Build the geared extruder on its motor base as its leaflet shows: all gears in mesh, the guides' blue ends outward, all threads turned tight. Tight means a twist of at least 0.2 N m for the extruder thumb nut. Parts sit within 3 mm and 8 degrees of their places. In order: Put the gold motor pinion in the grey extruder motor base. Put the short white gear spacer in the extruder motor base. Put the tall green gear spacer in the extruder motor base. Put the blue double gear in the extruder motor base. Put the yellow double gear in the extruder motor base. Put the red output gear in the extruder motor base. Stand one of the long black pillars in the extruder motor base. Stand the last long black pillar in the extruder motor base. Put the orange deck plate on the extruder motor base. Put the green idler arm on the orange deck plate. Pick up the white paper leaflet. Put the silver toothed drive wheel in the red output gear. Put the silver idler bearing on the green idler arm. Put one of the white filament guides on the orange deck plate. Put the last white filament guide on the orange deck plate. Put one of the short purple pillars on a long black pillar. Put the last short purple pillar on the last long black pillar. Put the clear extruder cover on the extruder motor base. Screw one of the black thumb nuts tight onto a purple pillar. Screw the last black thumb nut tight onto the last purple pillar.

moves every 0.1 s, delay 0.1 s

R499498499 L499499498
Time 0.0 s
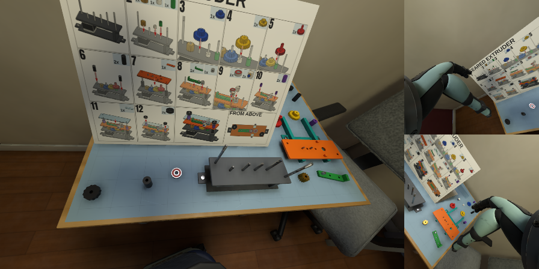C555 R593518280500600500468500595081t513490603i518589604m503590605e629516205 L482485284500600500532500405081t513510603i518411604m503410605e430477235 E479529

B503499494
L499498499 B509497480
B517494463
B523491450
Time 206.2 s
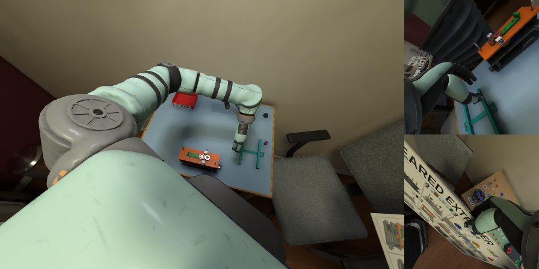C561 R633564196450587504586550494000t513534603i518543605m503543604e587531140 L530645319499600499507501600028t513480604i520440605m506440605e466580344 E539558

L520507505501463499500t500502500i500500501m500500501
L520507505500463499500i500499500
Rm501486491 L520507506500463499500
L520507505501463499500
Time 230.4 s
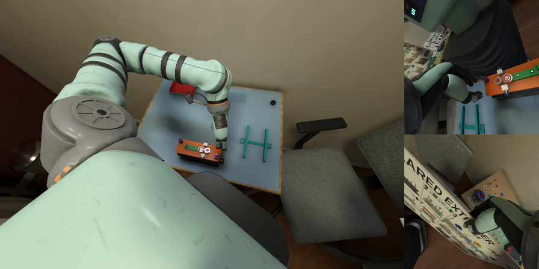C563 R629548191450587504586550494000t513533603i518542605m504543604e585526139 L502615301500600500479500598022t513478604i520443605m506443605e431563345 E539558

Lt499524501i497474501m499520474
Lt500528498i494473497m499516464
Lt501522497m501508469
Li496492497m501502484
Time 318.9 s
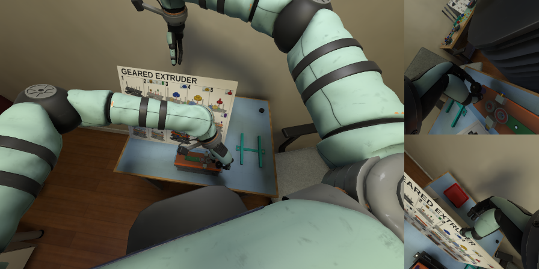C561 R479580362495587450510550586030t512518604i518560605m503561605e546536328 L517624289500600500415500553018t513482604i513440606m506462556e430559293 E483555

Lt500499500i500502500m500500502
Lt501492499i501508499
Lt501484497i502516497
Lt502479495i503520494m500500501
Lt497482495i503520494
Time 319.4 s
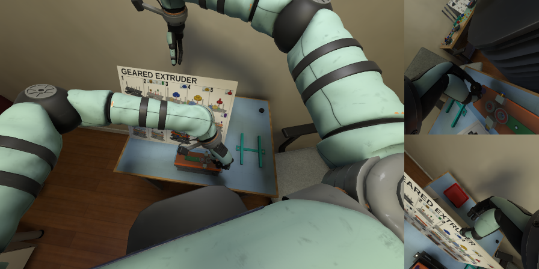C561 R479580362495587450510550586030t512518604i518560605m503561605e546536328 L517624289500600500415500553011t513477604i514445605m506462558e430559293 E483555

Lt497482495
Lt497482494i503520493
Lt498481495
Lt498480494
Lt498479495i502521493m500500501
Lt499478495
hold
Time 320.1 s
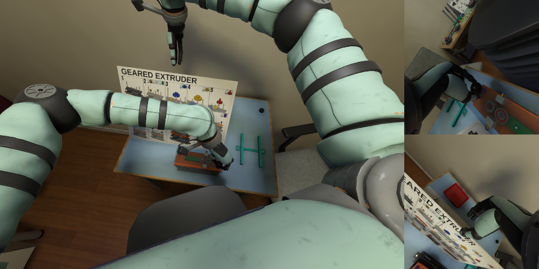C561 R479580362495587450510550586030t512518604i518560605m503561605e546536328 L517624289500600500415500553010t511477605i518445606m506462558e430559293 E483555

Lt499478495i497520493
Lt489496498i504503499
Lt487498498i506501499
Lt488499498i506500499
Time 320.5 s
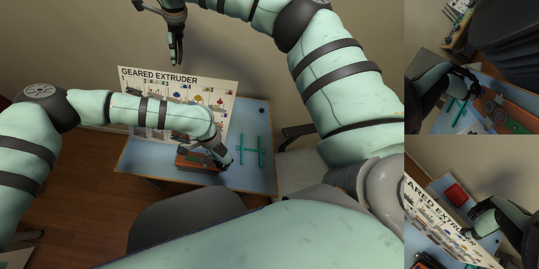C561 R479580362495587450510550586030t512518604i518560605m503561605e546536328 L517624289500600500415500553008t503476605i525448606m506462559e430559294 E483555

L501498500t497502499i501497499
Lt506506500i494494500
Lt512507500i488493500
Lt513506500i487495500
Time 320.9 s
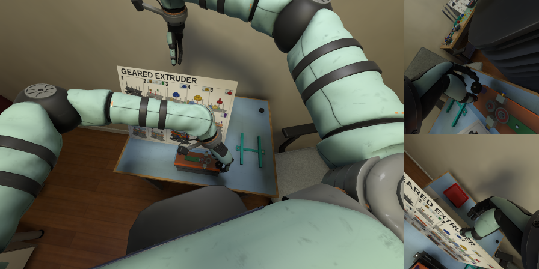C561 R479580362495587450510550586030t512518604i518560605m503561605e546536328 L517624289500600500415500553012t502478604i524444605m506462559e430559293 E483555

Lt509499499i491502499
Lt505489498i497512498
Lt503481495i501520495
Lt498481495i503520494
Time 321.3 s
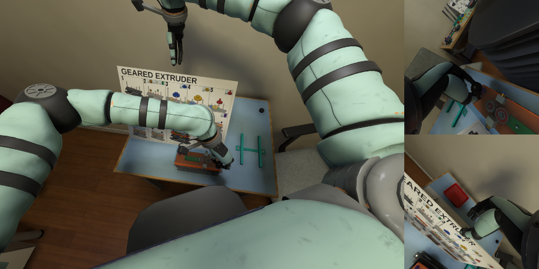C561 R479580362495587450510550586030t512518604i518560605m503561605e546536328 L517624289500600500415500553011t512477604i512445605m506462559e430559294 E483555

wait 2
Lt499482495i503519494
Lt499481494i503520493
hold
Lt499480495
hold
Lt499479495i502521493
Lt493498500i505503500
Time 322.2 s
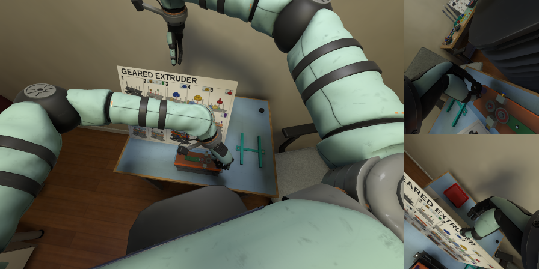C561 R479580362495587450510550586030t512518604i518560605m503561605e546536328 L517624289500600500415500553010t511476605i515445606m506462559e430559294 E483555

Lt492501499i506501500
Lt491502499i504498500
L500499499t496502499i501498499
Lt502504499i497497499
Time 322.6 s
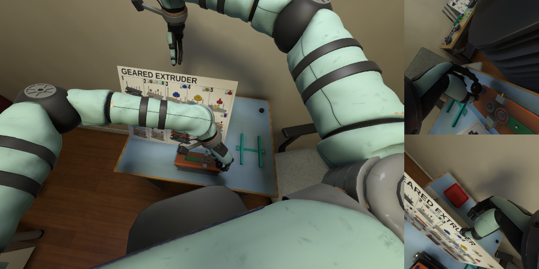C561 R479580362495587450510550586030t512518604i518560605m503561605e546536328 L517624289500600500415500553012t503478604i523444606m506462559e430559294 E483555

Lt508504500i493497500
Lt510503500i491497500
Lt508500500i493501500
Lt504492498i497509498
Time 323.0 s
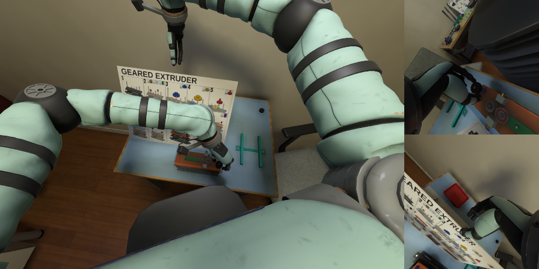C561 R479580362495587450510550586030t512518604i518560605m503561605e546536328 L517624289500600500415500553017t511481604i514441606m506462559e430559294 E483555

Lt503483496i501517496
Lt502480495i503520495
Lt498482495i503519494
hold
Lt498482495i502519493
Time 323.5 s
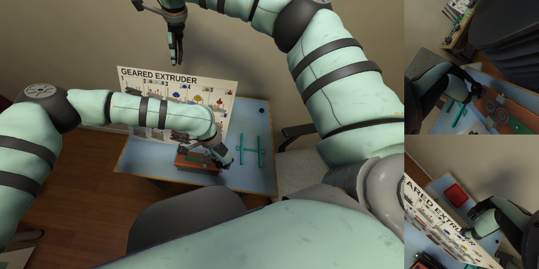C561 R479580362495587450510550586030t512518604i518560605m503561605e546536328 L517624289500600500415500553011t511477604i514445606m506462559e430559294 E483555

hold
Lt499481495i503520493
hold
Lt498480494
hold
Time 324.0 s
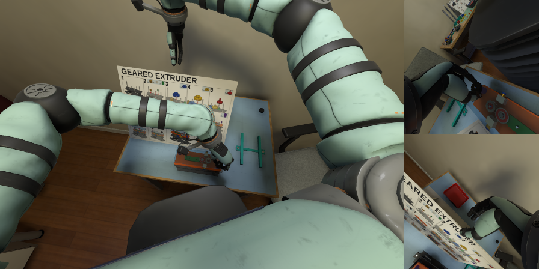C561 R479580362495587450510550586030t512518604i518560605m503561605e545536328 L517624289500600500415500553010t511477604i518445606m506462559e430559293 E483555

hold
Lt495501500i501499500
Lt494504500i502497500
Li502496500
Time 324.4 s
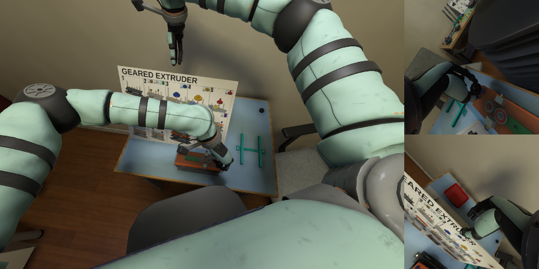C561 R479580362495587450510550586030t512518604i518560605m503561605e546536328 L517624289500600500415500553012t507478605i520444606m506462559e430559294 E483555

Lt499503499i499497499
Lt504503500i495497500
Lt507503500i492498500
Lt507501500i493500500
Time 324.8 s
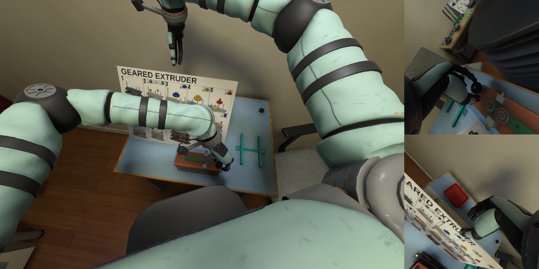C561 R479580362495587450510550586030t512518604i518560605m503561605e546536328 L517624289500600500415500553017t508481604i517441606m506462559e430559293 E483555

Lt505495499i496506499
Lt503486497i500514497
Lt502480495i502520495
Lt498482495i503520494
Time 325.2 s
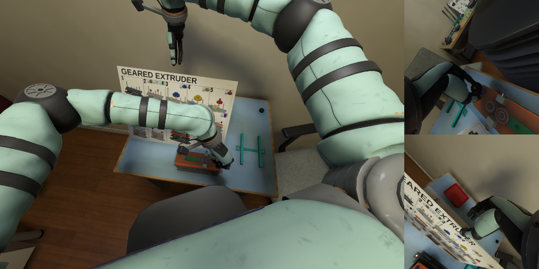C561 R479580362495587450510550586030t512518604i518560605m503561605e546536328 L517624289500600500415500553012t512478604i513444605m506462559e430559294 E483555

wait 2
Lt499482495
hold
Li503519493
hold
Lt499482494
hold
Lt498501500i500500499
Lt498504500i501497500
Lt498505500i501496500
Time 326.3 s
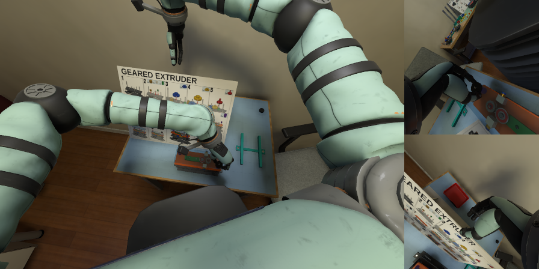C561 R479580362495587450510550586030t512518604i518560605m503561605e546536328 L517624289500600500415500553012t511478604i516444606m506462559e430559293 E483555

Li500498500
Lt501502500i498499500
Lt503501500i497499500
Li496499500
Lt503497499i498503499
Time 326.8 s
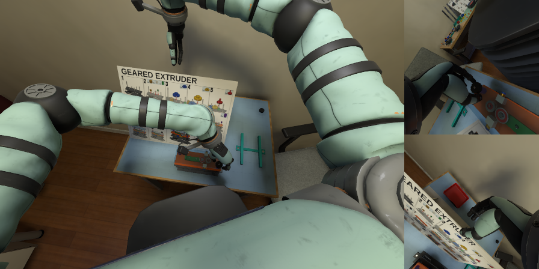C561 R479580362495587450510550586030t512518604i518560605m503561605e546536328 L517624289500600500415500553017t510481604i515441606m506462559e430559293 E483555

Lt502489498i500511498
Lt502482496i502519495
Lt502481495i503520494
Lt497482495i503519494
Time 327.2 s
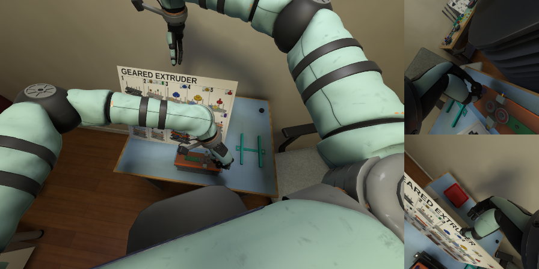C561 R479580362495587450510550586030t512518604i518560605m503561605e546536328 L517624289500600500415500553011t513477603i513444605m506462559e430559294 E483555

Li503519494
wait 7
Lt502488497i502513496
Lt501499499i501502499
Lt500505500i501496500
hold
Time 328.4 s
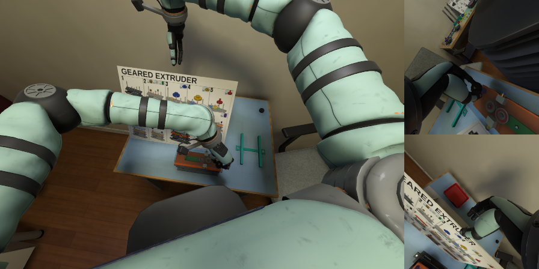C561 R479580362495587450510550586030t512518604i518560605m503561605e546536328 L517624289500600500415500553013t512478604i514443605m506462559e430559294 E483555

Lt500504500i500497500
Li499499500
Lt501501500
Lt500499500i501500500
Lt501500501i500499500m500501502
Li499499500m500501504
hold
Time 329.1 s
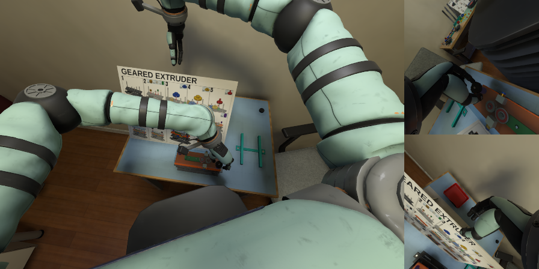C561 R479580362495587450510550586030t512518604i518560605m503561605e546536328 L517624289500600500415500553017t512482604i514440606m506463560e430559294 E483555

Lt500495500i499505500
L499500498
Lt500494500i500506500
Lt500495500i500501500
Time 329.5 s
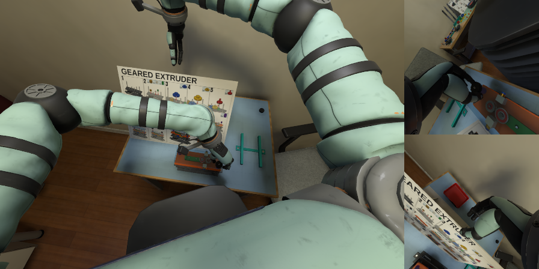C561 R479580362495587450510550586030t512518604i518560605m503561605e546536328 L517624289500600500415500553013t513479605i512443606m506464563e430559293 E483555

Lt501489497i502513496m500500499
Lt503476491i505525490m500500497
L500499498501503499500t504467484i507534482
L500499498501509499500t504468485i507533483m500500497
L500499499500513500500m500500497
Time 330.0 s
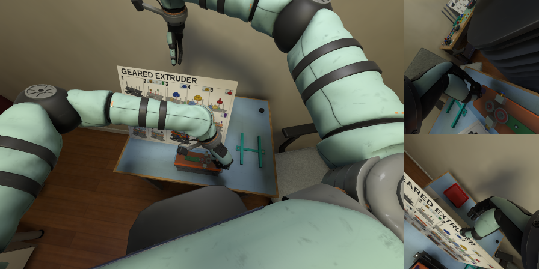C561 R479580362495587450510550586030t512518604i518560605m503561605e546536328 L517624288500600500416500554010t513476604i512445605m506463560e430559293 E483555

L500499498500513501500t503468485
L500499498500513500500m500500497
L499499498500514500500
L499498498500511500500
